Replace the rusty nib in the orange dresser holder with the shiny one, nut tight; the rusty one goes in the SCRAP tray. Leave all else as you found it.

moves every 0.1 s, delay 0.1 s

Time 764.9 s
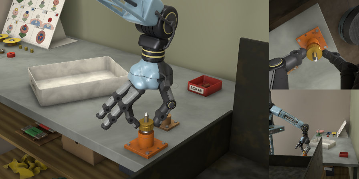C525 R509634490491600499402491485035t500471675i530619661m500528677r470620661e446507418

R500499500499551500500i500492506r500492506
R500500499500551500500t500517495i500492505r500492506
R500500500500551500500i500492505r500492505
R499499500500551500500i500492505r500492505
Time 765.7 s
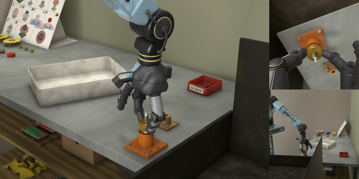C525 R509634490498600508472492596034t500471676i530600674m500528678r470601674e438492432

R500500501500551500500r500497501
R500500501500551500500
R500500501499551500500e490487530
R500500500499551500500r500497501
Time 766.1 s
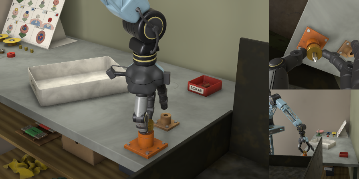C525 R508634490503600508543491590034t500471676i530598675m500528678r470598675e434486443

R500500500500551500500
R500500500500551500500
R500501500499551500500
R501500500499551500500
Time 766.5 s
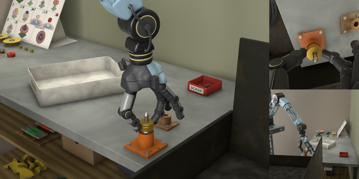C525 R508634490507600504592492539034t500471676i530598675m500528678r470595676e429483457

R501500500499552500500
R501501500499552500500
R500501500499551500500
R500500499499552499500
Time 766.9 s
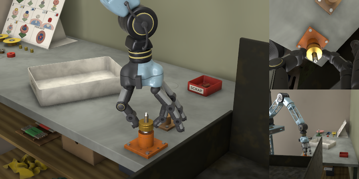C525 R509634491508600498594492468034t500471676i530598675m500528677r470595676e425483473

R501501499499553500500
R501501499499554500500
R500501499499553500500
R500500499499553500500
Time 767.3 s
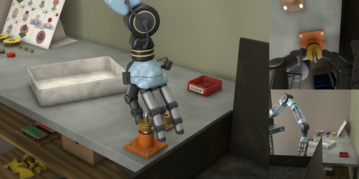C525 R509634491504600493547492412034t500470676i530598675m500528677r470595676e422488486

R500501499499554500500
R500501499499554500500e498515521
R500501499499553500500
R500501498499553500500
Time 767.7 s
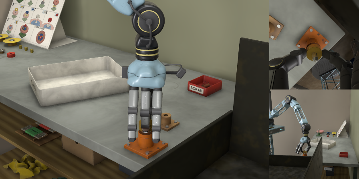C525 R509634491498600492474492404034t500470676i530598675m500528678r470595676e420493495

R500501498499554500500
R500501499499552500500
R500501499500546500500
R500500499500535500500
